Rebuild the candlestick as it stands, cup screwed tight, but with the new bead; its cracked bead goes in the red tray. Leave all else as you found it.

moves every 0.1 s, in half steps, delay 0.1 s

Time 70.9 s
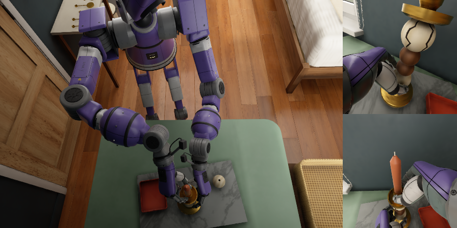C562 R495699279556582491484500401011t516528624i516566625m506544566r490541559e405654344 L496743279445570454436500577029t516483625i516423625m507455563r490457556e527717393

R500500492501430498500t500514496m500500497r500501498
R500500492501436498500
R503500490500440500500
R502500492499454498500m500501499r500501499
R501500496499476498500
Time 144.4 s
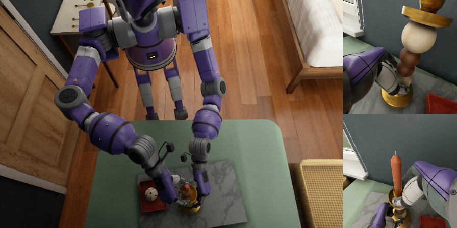C562 R494699279556583508514501401018t515524624i515569625m507544574r490540566e403656344 L496743279445570454436501577029t517484624i516424625m506455563r490457555e528716393

R503498490501444498500t500504500
R502502494501466498500t500505500i500501500
R501502498499490498500
R500502500498522499500t500503499i501496499
R499502502499544502500t500509497i501489497m500500498r500501498
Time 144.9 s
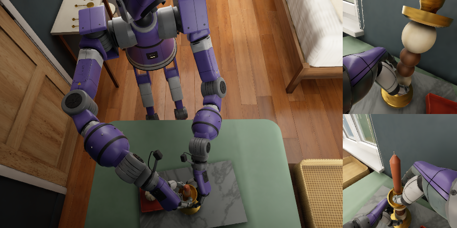C562 R494699279554582519533500406013t515528625i515569625m507544574r490540566e406660344 L496743279445570454436501577029t517484624i516424625m506455563r490457555e528716393

R498502506502556501500t501515495i502484495m500500497r500500497e479464502
R500504506502562501500t502517495i502485496m500500497r500500497e494492500
R500504506500574500500t502515496m500500497r500500497
R502502507500586500500i502484496m500500497r500500497
R505500506500598500500m500500497r500500497
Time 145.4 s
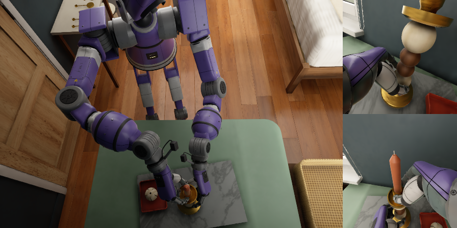C562 R494699279555582486475500403011t515529624i516567625m507544569r490540561e406656344 L496743279446570454436501577029t517484624i516424625m506455563r490457555e528716393

R507502506500610500500m500500497r500501497
R509502505499606502500
R509502505499592502500t503517495i501486496m500500497r500501498
R508502502499580502500
R506500502499562502500t504517495i502486496m500500497r500501498
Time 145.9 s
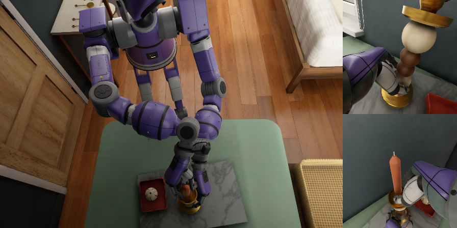C562 R495699279527582449411500454012t513528624i515566625m507544565r490542557e438656348 L496743279446570454436501577029t517484624i516424625m506455563r490457555e528716393

R502496501502536501500
R500494500
R498494499500502500500
Rt505516495m500501500r500501500
hold
